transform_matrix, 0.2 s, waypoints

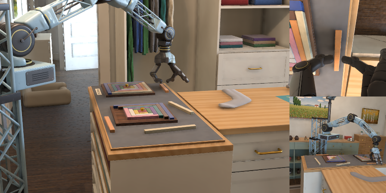R 912 -152 50, -1 0 -100, 76 -65 0, 21, tips 0 -23 158, 30 124 157, 0 21 160, -30 124 157. Base. Camera -917 -1480 575, 75 60 -26, 63 -78 0
matrix: 0.652 0.758 -0.006 0.912 0.758 -0.652 0.000 -0.152 -0.005 -0.005 -1.000 0.050; gripper: 0.021; thumb: 0.000 -0.023 0.158; index: 0.030 0.124 0.157; middle: 0.000 0.021 0.160; ring: -0.030 0.124 0.157
base: 0.000 0.000 0.000

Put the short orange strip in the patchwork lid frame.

matrix: 0.652 0.758 -0.004 0.911 0.758 -0.652 -0.001 -0.154 -0.003 -0.003 -1.000 0.021; index: 0.030 0.124 0.158; ring: -0.030 0.124 0.158
